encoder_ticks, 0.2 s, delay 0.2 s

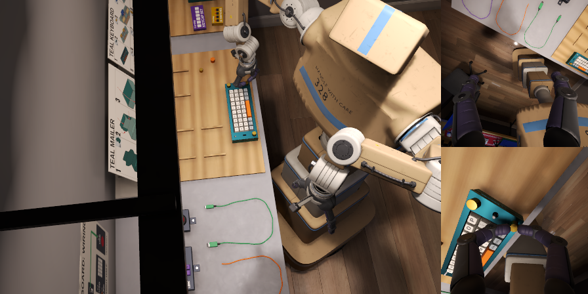R joints 32 84 -93 126 -37 -36 -69, 112 -419 47, -1 0 -100, -100 -5 1, 10, tips 0 -14 130, 0 12 131. L joints 142 22 -112 99 -84 47 -110, 353 206 472, 0 0 -100, 0 -100 0, 126, tips 0 75 146, 0 -74 147. Torso joints 623. Base. Camera 721 395 1633, -21 -37 -91, -83 56 -3
2415,3005,986,3485,1628,1642,1264,10,0,-14,130,0,12,131,3668,2297,771,3176,1098,2581,799,126,0,75,146,0,-74,147,623,0,0,2048

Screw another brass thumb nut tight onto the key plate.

2384,3002,1016,3488,1626,1629,1899,0,0,-3,122,0,-6,119,3668,2297,771,3176,1098,2581,799,126,0,75,146,0,-74,147,623,0,0,2048
